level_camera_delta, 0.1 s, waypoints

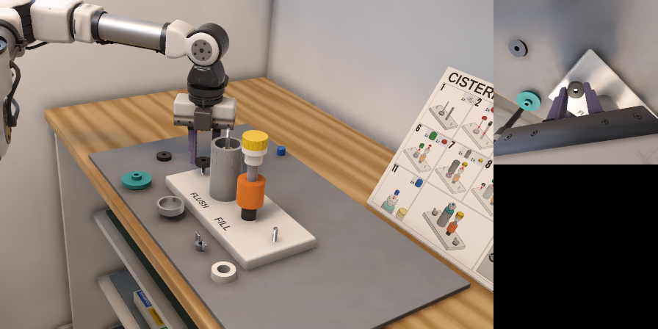R -48 526 1008, 0 100 0, 100 0 -6, 30. Base. Camera 595, 3 47 88, 100 -7 0

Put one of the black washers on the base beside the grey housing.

R500503500500500500495 B500500500
